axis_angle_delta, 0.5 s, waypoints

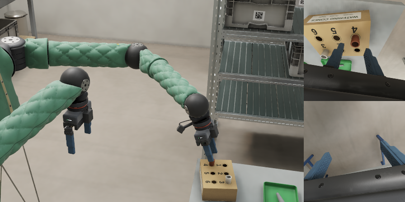R 608 -205 279, 0 0 -100, 0 100 0, 110. L 1001 82 107, 35 -2 -94, 7 100 0, 46. Camera 1156 -1244 1058, -25 84 -48, 96 29 1

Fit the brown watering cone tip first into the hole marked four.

right position: -0.1 0.0 0.0; rotation: -0.54 -0.84 -0.05 0.1
left position: -4.4 0.4 6.7; rotation: 0.25 0.93 0.29 0.1
